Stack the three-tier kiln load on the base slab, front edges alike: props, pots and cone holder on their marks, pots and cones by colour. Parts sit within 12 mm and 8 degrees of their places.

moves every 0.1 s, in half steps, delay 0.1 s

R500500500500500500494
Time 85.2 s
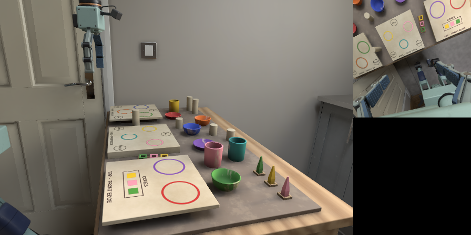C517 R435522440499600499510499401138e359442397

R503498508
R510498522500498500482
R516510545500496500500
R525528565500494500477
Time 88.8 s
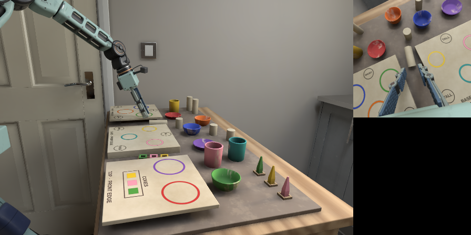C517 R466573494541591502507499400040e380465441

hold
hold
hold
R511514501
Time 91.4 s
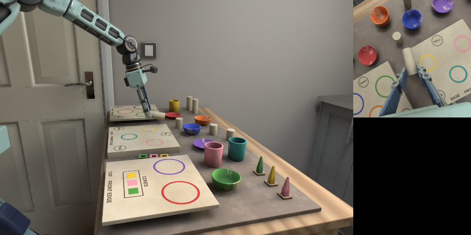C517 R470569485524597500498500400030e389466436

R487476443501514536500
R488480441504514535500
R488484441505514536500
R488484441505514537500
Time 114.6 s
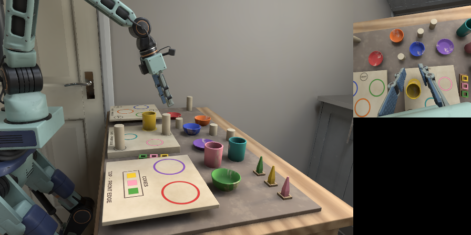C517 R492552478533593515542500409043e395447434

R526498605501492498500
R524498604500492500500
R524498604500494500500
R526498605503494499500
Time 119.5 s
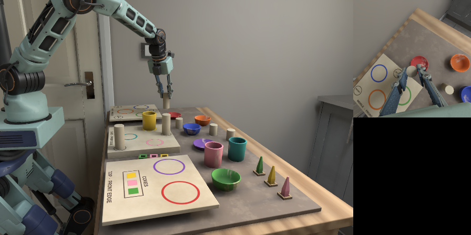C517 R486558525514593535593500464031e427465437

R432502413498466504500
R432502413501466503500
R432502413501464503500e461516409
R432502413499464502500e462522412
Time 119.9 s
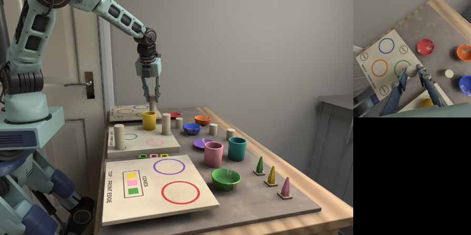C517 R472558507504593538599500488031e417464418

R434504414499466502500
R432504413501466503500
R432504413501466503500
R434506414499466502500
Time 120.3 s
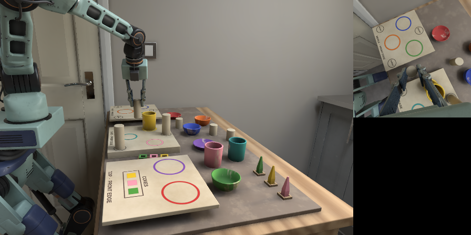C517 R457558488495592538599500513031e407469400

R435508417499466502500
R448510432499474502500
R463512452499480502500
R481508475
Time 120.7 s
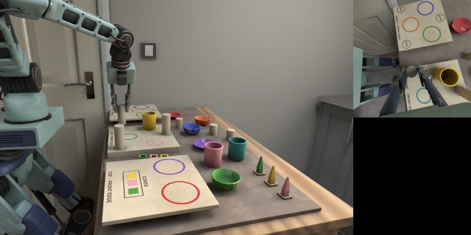C517 R445560472488593536594500534031e395475387

R494502493499496502500
R500500500
hold
hold
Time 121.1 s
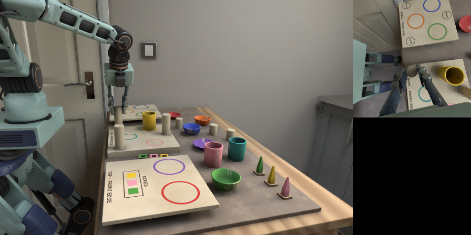C517 R444561470485593535593501537031e394476385

hold
R501508498
R503516499
R503516499
R500510500500500500512
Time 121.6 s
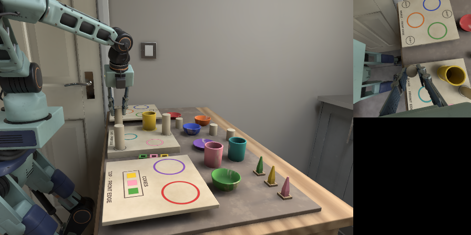C517 R444563470485593535593501537031e395477385

hold
hold
hold
hold
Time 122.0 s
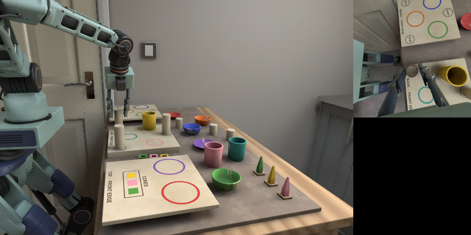C517 R444564470485593535593501537043e395477385

hold
R503478493
R509454485
R520438481498506499500
R532436484496512498505
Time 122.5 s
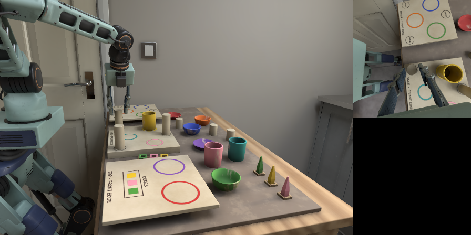C517 R445559469486593535593501537043e393476385

R545456499494520499500
R554480516492526498506
R550498521492524498500e525476536
R536502517495520497500e518484528
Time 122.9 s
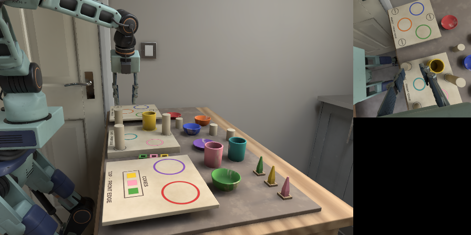C517 R454550468491594533597501523049e393470390

R519502507496512498500e508490515
R506500501
hold
R500500500
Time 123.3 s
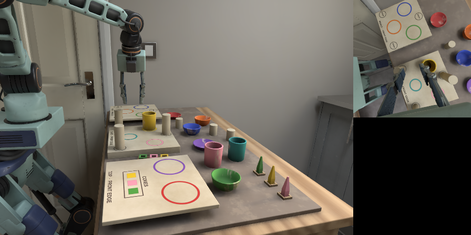C517 R459550470495595530599501514049e396468394

hold
B500498501
B500494501
B500489502
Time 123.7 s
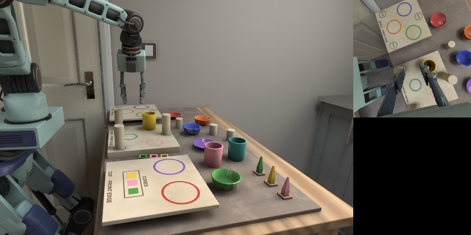C517 R459550470495595530599501514049e396468394

B500485504
B501481505
B501478505
B501474506
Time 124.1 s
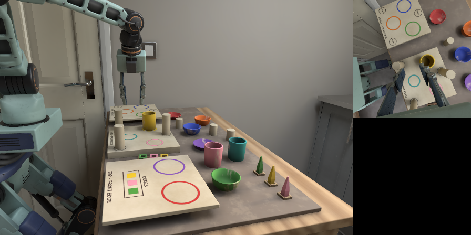C517 R460550464494595530599501515049e397468388

B501471507
B501469508
B501467509
B501465509
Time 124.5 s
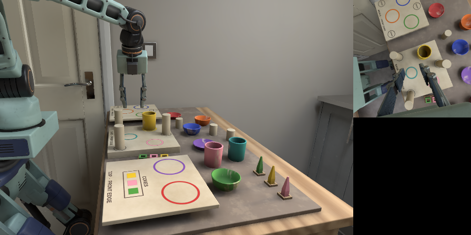C517 R462550454494595530598501518049e401468377

B501463509
B501463509
B501463509
B501462509
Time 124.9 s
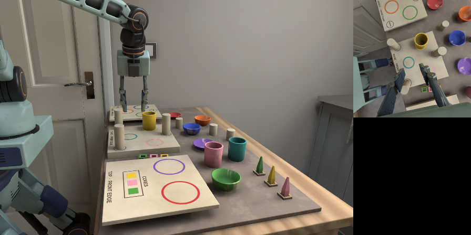C517 R465550441493595530598501520049e406468363

B501462510
B501464509
B501465509
B501467508
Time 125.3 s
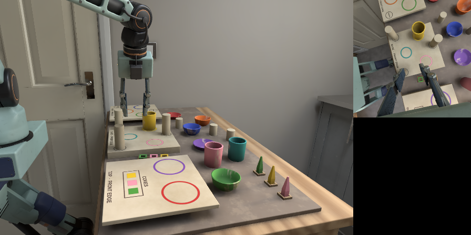C517 R468550428492595530597501523049e412468348

B501471507
B501474507
B501476506
B501479505
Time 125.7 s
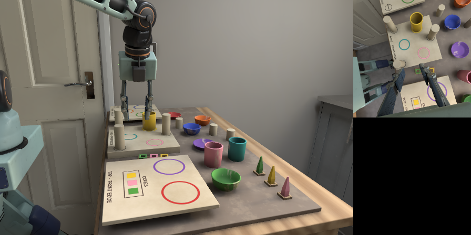C517 R471550418491595529597501525049e417468336

B500483504
B500488503
B500492502
hold
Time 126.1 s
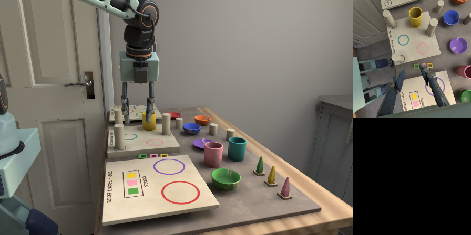C517 R473550413491595529596501526049e419468330

hold
hold
hold
hold
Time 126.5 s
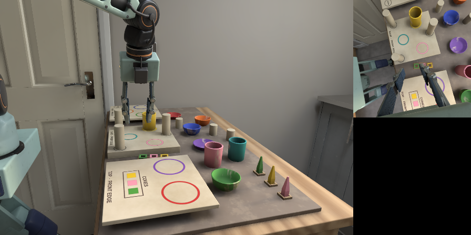C517 R473550412491595529596501526049e420468329

R517494497498506499503
R537492495495512497506
R562500496490520498500
R579512497487526499505
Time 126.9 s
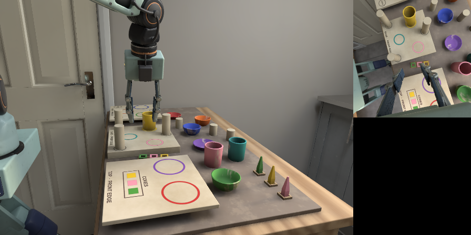C517 R478549412494596527598501520055e421467331

R589518499487530499500
R590522500486532498504
R590522500486532498500e557510553
R592522501486530498504e560518550
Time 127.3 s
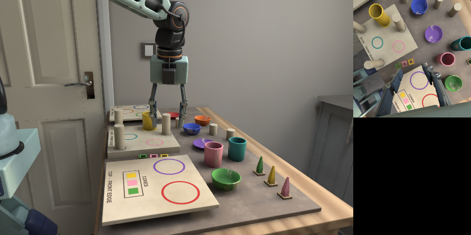C517 R497554411498598518600502498064e431466342

R591524498486530498500e561524553
R590526500485532500504e562532556
R589526499487532500500e564540556
R584528499487530500500
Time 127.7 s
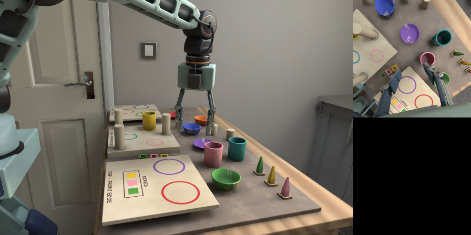C517 R517559411500600507597502475072e445471353

R564530499488522501500
R544528501493516501500
R522516499496508498500
R507504499499502497503
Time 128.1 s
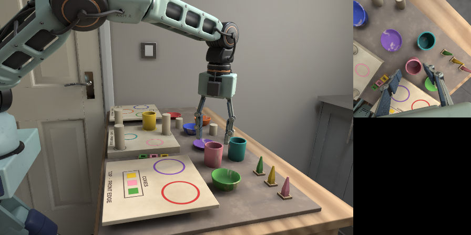C517 R529565411499600500592502460072e456480364

R500500500499500497503
hold
R500500500500500500500
hold
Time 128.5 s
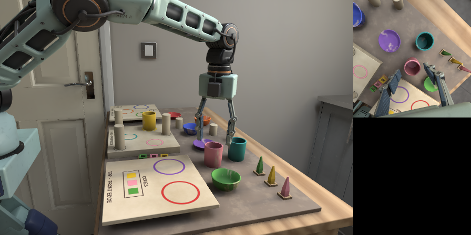C517 R530565411500600500592500460075e456481365

hold
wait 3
R500524500
R501548498
R501548498
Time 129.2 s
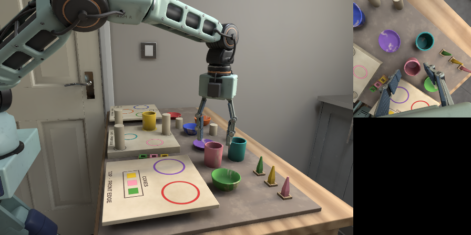C517 R529567411500600500592500460075e457481364

R500532500502500501500
R499514502
R500506500500500500500
hold
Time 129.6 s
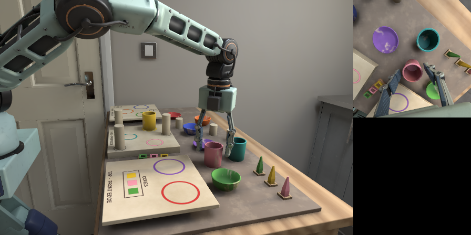C517 R529574411499600501592501460075e458484364

R500498500500500500477
hold
hold
hold
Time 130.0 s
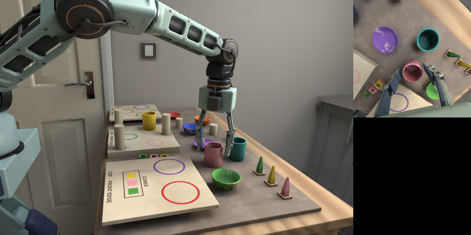C517 R529574411499600500592501460067e458484364

hold
hold
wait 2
R497482501
R491462505e490486498
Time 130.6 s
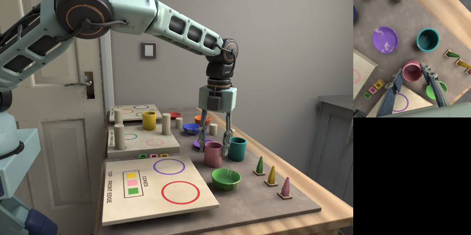C517 R530574411499600501592501460053e458484364

R470446517e479470497
R448446531
R430458540
R420476544
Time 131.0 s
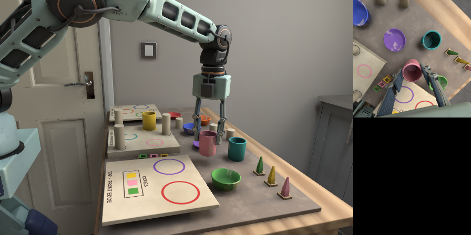C517 R521563416500600501592501460053e451474364

R418490548
R415498551
R415502549e472470509
R419504546e476476509
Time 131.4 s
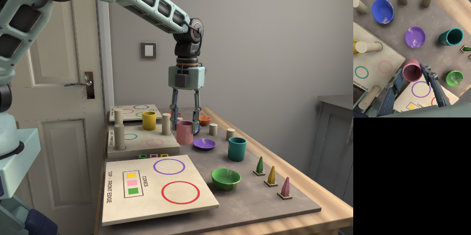C517 R506561425500600500592500460053e445467365

R418506548e476476513
R422510545
R437514535
R459516523
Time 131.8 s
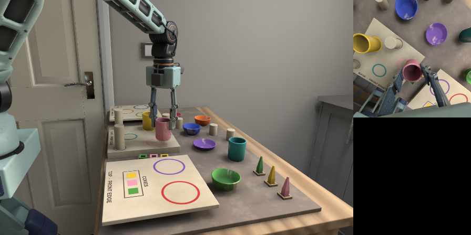C517 R488563435500600500592500460053e440461368

R481510513
R494504504
hold
hold
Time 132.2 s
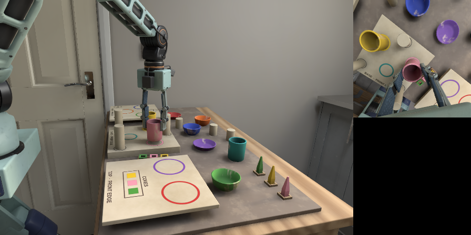C517 R482565438500600500592501460053e439460370

hold
R501508498
R503516499
R503514499
